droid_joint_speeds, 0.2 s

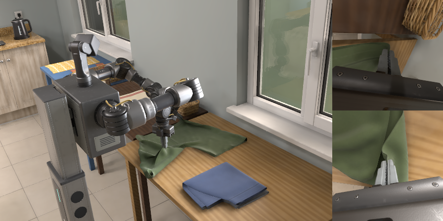R joints 95 2 -112 110 -68 -3 -9, 412 -34 834, 0 0 -100, 42 -91 0, 3. L joints 88 26 -124 87 -32 -36 53, 697 229 806, 67 1 -74, 74 0 67, 3. Torso joints 704. Base. Camera -434 -1486 1836, 47 77 -43, 83 -55 -8

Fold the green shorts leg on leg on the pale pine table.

[0.15, 0.25, -0.06, 0.14, 0.06, 0.07, -0.13, 0.96, 0.00, 0.00, 0.00, 0.00, 0.00, 0.00, 0.00, 1.00, -0.001, 0.000, 0.000, 0.00]
